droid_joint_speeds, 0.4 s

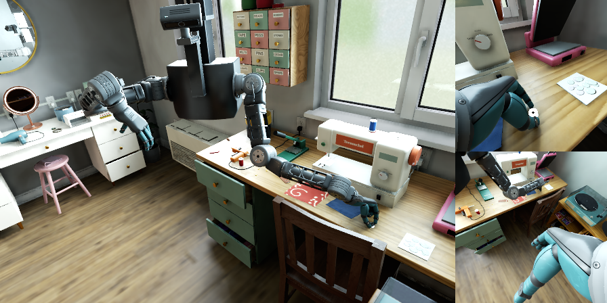R joints 93 32 -70 86 109 -107 -19, 480 -128 1211, -28 -40 -87, 3 90 -43, 96, tips 15 -12 123, 21 106 124, 4 106 125, -13 107 122. L joints 27 4 67 73 -55 -57 87, 352 752 776, 29 28 -91, 69 -73 -1, 11, tips 15 -29 125, 16 -66 125, 6 -44 74, -10 -40 66. Torso joints 395. Base. Camera 1297 443 1616, -85 -24 -47, -22 97 -9

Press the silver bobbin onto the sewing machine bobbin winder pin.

[0.00, 0.00, 0.00, 0.00, 0.00, 0.00, 0.00, 0.00, 0.000, 0.000, 0.000, 0.000, 0.000, 0.000, 0.000, 0.000, 0.000, 0.000, 0.000, 0.000, 0.00, 0.00, 0.00, 0.00, 0.00, 0.00, 0.00, 0.97, 0.001, -0.011, -0.001, 0.000, 0.009, -0.001, 0.000, 0.000, 0.000, 0.000, 0.000, 0.000, 0.000, 0.000, 0.000, 0.000]
